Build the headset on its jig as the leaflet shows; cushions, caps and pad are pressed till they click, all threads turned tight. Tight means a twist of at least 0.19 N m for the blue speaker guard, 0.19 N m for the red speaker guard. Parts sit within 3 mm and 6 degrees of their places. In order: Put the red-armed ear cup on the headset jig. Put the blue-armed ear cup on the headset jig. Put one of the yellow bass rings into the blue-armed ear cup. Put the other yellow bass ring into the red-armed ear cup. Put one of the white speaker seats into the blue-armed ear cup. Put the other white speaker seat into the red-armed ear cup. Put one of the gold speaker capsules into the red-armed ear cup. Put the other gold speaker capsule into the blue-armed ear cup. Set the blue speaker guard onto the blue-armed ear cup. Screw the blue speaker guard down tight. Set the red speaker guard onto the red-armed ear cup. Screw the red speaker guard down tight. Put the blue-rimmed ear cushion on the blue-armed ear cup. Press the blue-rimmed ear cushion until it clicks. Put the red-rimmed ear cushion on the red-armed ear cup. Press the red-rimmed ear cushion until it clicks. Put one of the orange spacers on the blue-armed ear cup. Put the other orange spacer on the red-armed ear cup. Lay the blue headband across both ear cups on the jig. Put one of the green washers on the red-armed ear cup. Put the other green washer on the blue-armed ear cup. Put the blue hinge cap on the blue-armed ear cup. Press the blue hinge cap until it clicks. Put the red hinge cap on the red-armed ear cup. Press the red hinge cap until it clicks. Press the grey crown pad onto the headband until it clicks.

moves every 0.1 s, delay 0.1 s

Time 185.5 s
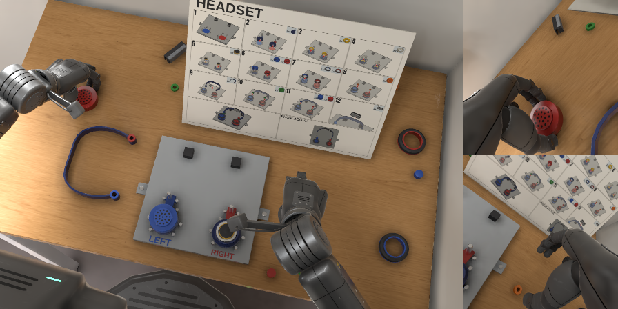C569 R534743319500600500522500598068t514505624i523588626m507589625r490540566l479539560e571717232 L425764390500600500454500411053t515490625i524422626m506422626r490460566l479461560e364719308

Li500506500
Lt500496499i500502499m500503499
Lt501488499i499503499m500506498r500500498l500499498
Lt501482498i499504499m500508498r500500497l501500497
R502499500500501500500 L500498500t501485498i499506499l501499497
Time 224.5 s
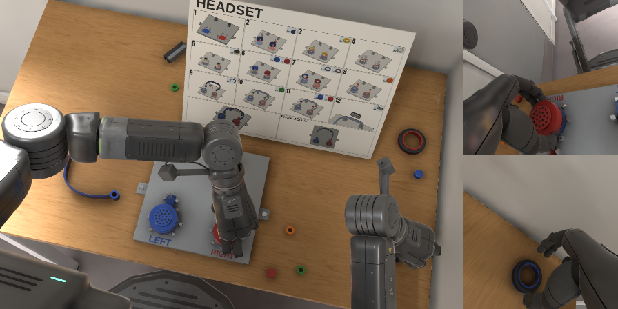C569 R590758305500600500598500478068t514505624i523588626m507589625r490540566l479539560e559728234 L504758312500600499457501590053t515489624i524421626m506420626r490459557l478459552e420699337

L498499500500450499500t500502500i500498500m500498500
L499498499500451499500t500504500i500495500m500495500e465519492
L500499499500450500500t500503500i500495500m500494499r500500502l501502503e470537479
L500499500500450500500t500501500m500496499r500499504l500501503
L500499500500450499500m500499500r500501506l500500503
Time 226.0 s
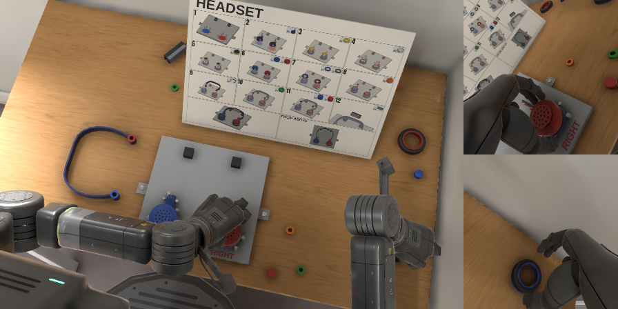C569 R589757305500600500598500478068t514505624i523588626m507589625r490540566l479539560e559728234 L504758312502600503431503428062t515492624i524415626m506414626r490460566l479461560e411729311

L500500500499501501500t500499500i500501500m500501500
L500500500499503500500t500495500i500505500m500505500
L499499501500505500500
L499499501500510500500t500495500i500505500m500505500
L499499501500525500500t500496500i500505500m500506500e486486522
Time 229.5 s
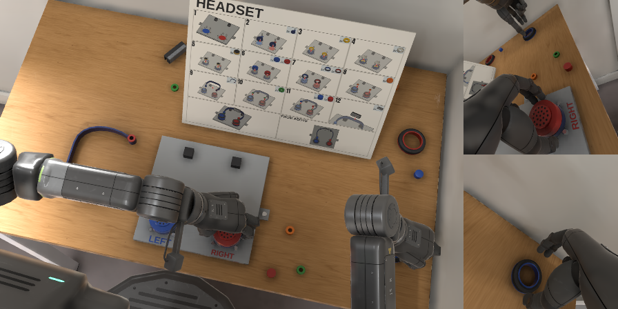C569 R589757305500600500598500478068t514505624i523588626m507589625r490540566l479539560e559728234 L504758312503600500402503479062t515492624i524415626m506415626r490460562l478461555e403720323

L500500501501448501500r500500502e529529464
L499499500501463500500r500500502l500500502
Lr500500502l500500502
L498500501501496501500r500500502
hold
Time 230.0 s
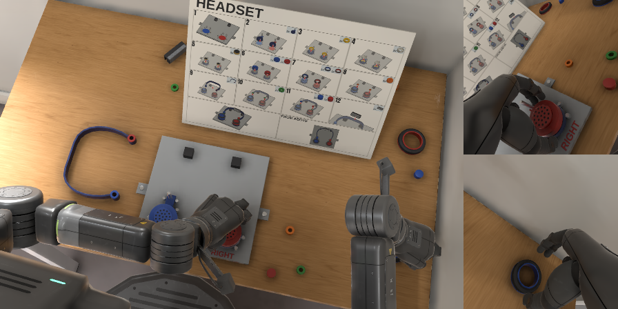C569 R589757305500600500598500478068t514505624i523588626m507589625r490540566l479539560e559728234 L504758312503600502431503428062t515492624i524415626m507415626r490460564l478461558e410728312

Lr500500501l500500501
hold
Lt500498500i500501500m500502500
L500500500499501500500t500495500i500505500m500505500
L500500500499503500500t500495500
L499500501500505500500t500495500i500505500m500506500
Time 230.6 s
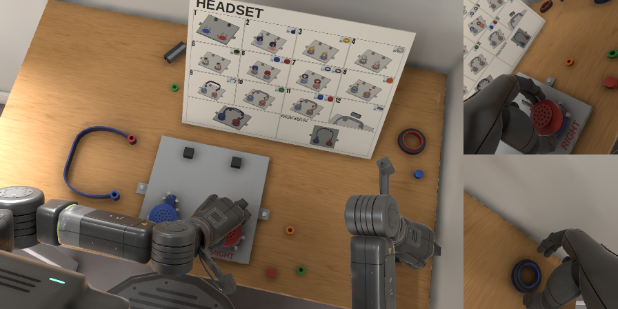C569 R589757305500600500598500478068t514505624i523588626m507589625r490540566l479539560e559728234 L504758312502600502431502428056t515489624i524418626m507418626r490460566l478461560e411728313

L499499501500508500500t500496500i500505500m500506500
L499500500500521500500t500501500i500505500m500501499
L499500500500537500500t500497500i500501500m500502499e480477530
L499500500500548500500t500491499i499502499m500504498r500499499l501500499
L499499501499550500500t500485498i499505499m500507498r500500497l501500497
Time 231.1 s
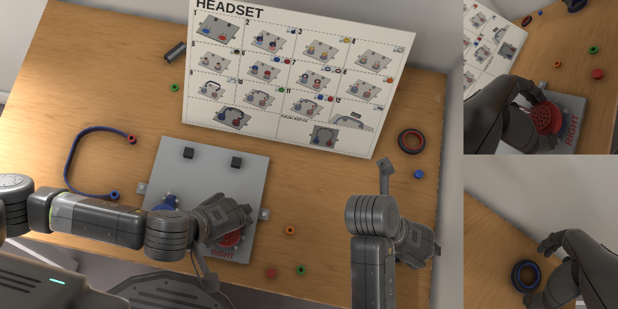C569 R589757305500600500598500478068t514505624i523588626m507589625r490540566l479539560e559728234 L504758312502600502409502459053t516488624i524421626m507420625r490460566l478461560e404720323

L499499501499550500500t500484498i499506499
L499498501499549499500i500507499m500508499r500500497
L500498501499548499500r500500497l501500498
L500498501499547499500t499485498l501500498
L500498501499548500500r500500497l500500498e528486507
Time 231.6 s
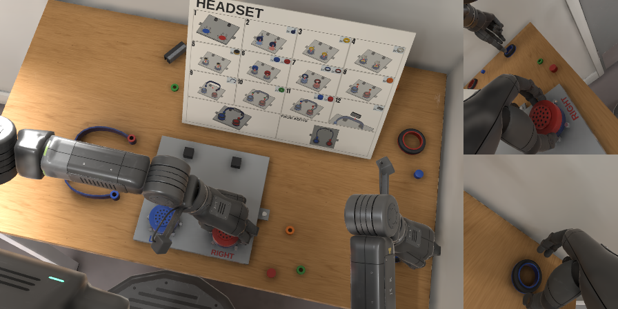C569 R589758305500600500598500478068t514505624i523588626m507589625r490540566l479539560e559728234 L504759312502600499413502550050t516487624i524422625m507421625r491460561l479461555e407701338

L500499500499549500500r500500497l500500498
L500499499499551500500
L499498499499552499500t495485498r499499498l500499498
L500498499499541499500t492485498l500499498
L499499500500494500500t489485498
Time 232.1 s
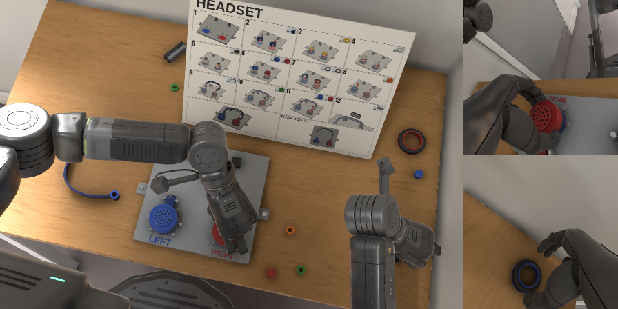C569 R589757305500600500598500478068t514505624i523588626m507589625r490540566l479539560e559728234 L504758312501600497472503596050t521486624i524422625m506422625r490460558l479460553e426699336

Lr500499499l500499499
hold
Lt499486498m500509498r500499499l500499499
hold
L501500500
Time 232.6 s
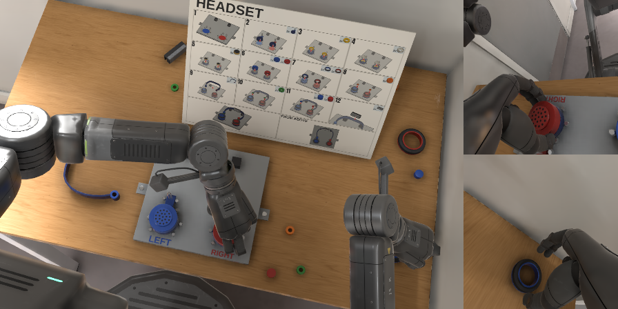C569 R589757305500600500598500478068t514505624i523588626m507589625r490540566l479539560e559728234 L504758312500600497460503592050t514486624i524423625m507420625r490458557l478459551e421700336

L500500500500502500500i499505500r500498499
L500500500500505500500
L501499500500506500500
L502499500500507500500
L501499500500507500500
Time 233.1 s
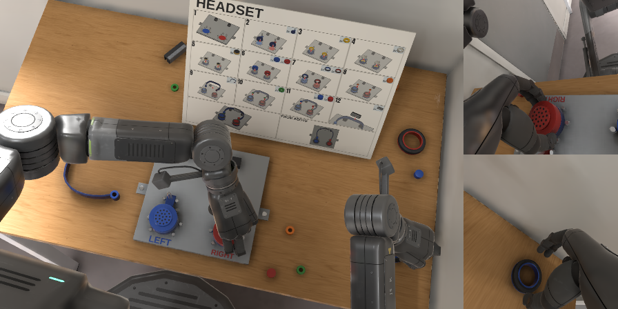C569 R589757305500600500598500478068t514505624i523588626m507589625r490540566l479539560e559728234 L504758312500600497466503594050t516487624i524422625m507421625r490457556l478458551e423700336

L501499500501507499500
L501499500501505499500
L501500500500504500500
L500500500500503500500t493485498
L500500499500503500500
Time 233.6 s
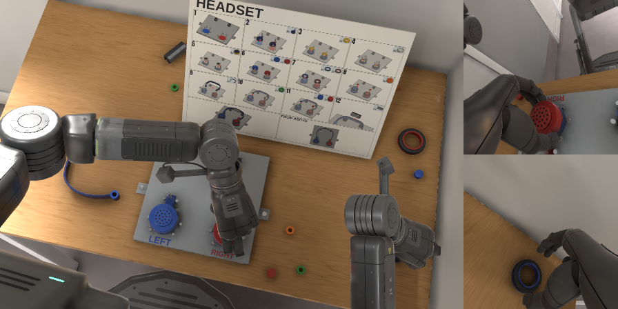C569 R589757305500600500598500478068t514505624i523588626m507589625r490540566l479539560e559728234 L504758312500600497473502596050t519487624i524422625m506422625r490457556l478458551e426699335

L500499499500503499500
L499499500500499500500t491485498
hold
L500499500500500500500
hold
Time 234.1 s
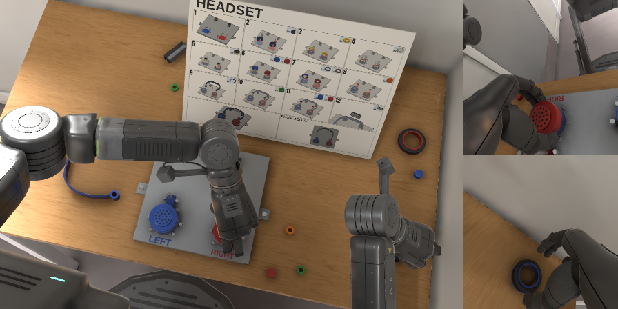C569 R589757305500600500598500478068t514505624i523588626m507589625r490540566l479539560e560728234 L504758312499600497472502596050t517487625i524422625m506421625r490457556l478458551e425699336

hold
Lt495491499i500503500m500504500
Lt499498500i500501500m500501500
Lt500501500i500499500m500499500
Lt500501500i500499500m500499500
Lt499502500i500498500m500498500
Lt499502500i500497500m500497500
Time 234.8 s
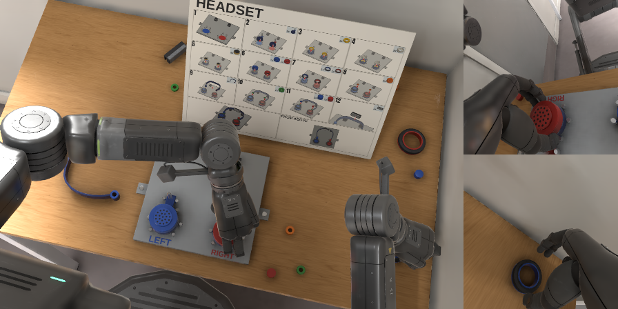C569 R589758305500600500598500478068t514505624i523588626m507589625r490540566l479539560e560728234 L504758312500600497473502596054t518489625i524420625m506420626r490457556l478458551e426699335

Lt499505500i500494500m500495500r500502502l500501502
Lt498503500r500501504l500501503
Lt498501500i500497500r500502507l501503504
Ll501501505
R499501500 L499495500r500500504
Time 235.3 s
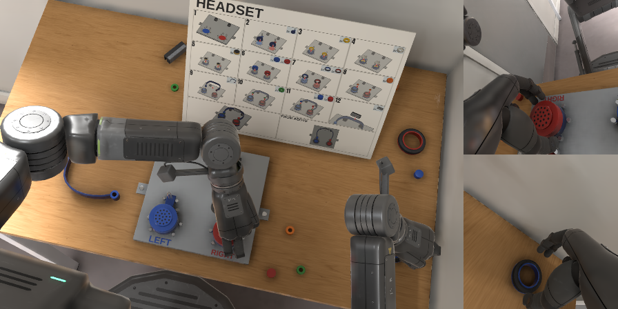C569 R589758305500600500598500478068t514505624i523588626m507589625r490540566l479539560e559728234 L504758312500600497474502596062t515492625i524415625m506415626r490459563l479461556e426699335

R499508500 L498485500r500500502l500500503
R499513500 L492476503501496500500r500500502
R499514500 L478474508501488500500l500500502
R498511500 L465478513500479500500r500500502
R498508500 L455486517500473499500r500501501e432494509
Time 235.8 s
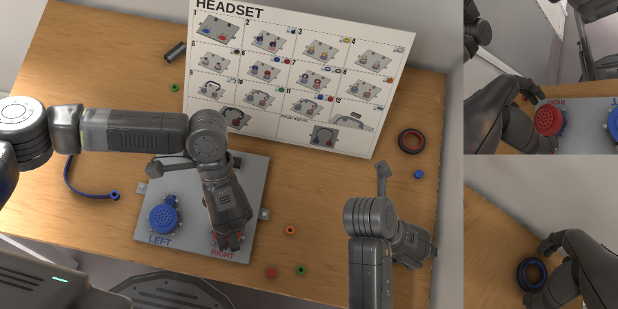C569 R589763305500600500598500478068t514505624i523588626m507589625r490540566l479539560e558729233 L497749315500600498459501591062t515492625i524415625m506415626r490459565l478461559e413696340

R499505500 L451493518500470499500r500501501e428494502
L450497519500469500500
L451497518500468500500
L451497518500468501500
L451496519500468501500
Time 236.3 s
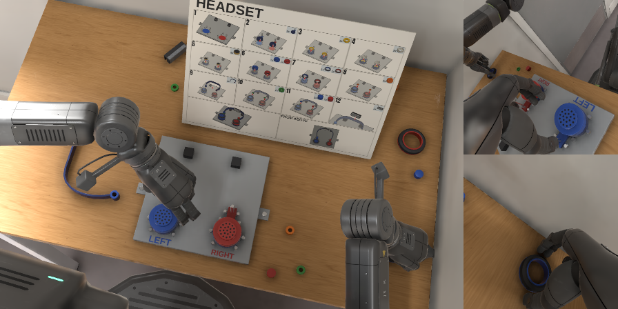C569 R589765305500600500598500478068t514505624i523588626m507589625r490540566l479539560e557729233 L472746325501600499417501556062t515492625i524415625m506415626r490460566l478461559e377693337

L450496519500469500500
R499499500 L450497519500469500500
L451498519500468501500
L452497519500469501500
L454497518500470500500
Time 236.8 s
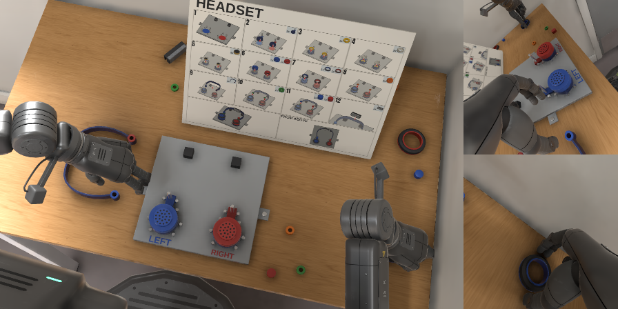C569 R589765305500600500598500478068t514505624i523588626m507589625r490540566l479539560e557729233 L445745336501600500400501498062t515492625i524415625m506415626r490460566l478461559e348686321

L456497517500472500500
L462498515500475500500
L468498513500479500500
L474498511500483501500
L479498509500487501500
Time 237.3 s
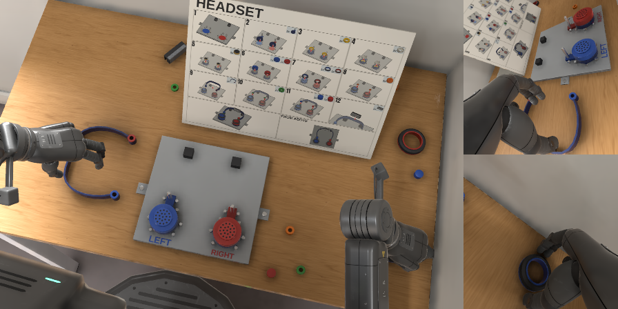C569 R589765305500600500598500478068t514505624i523588626m507589625r490540566l479539560e557729233 L428744343500600500408501460062t515492625i524415625m506415626r490460566l478461559e335679307

L485499506500492500500
L490499504500495500500
hold
hold
hold
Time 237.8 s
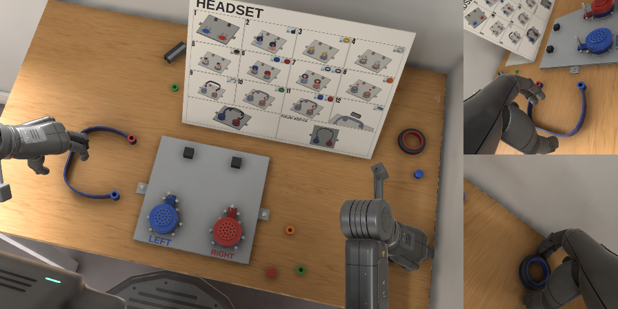C569 R589765305500600500598500478068t514505624i523588626m507589625r490540566l479539560e557729233 L424743344501600500411501454062t515492625i524415625m506415626r490460566l478461559e333676304

hold
hold
L501500501
R501500500
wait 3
Rt501505500i500496500m500495500
hold
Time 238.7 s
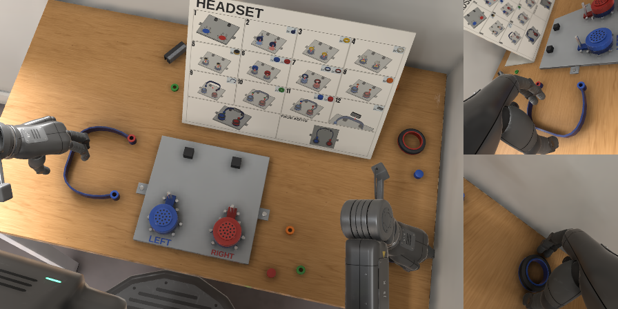C569 R589765305500600500598500478064t515507624i523586626m507587625r490540566l479539560e557729233 L424743344501600500411501455062t515492625i524415625m506415626r490460566l478461559e333677304

Rt500505500i500496500m500495500
Rt500505500i500496500m500495500
Rt500505500i500496500m500495500
Ri500495500m500495500
Rt500499500i500495500m500501500
Rt500504500i500499500m500499500
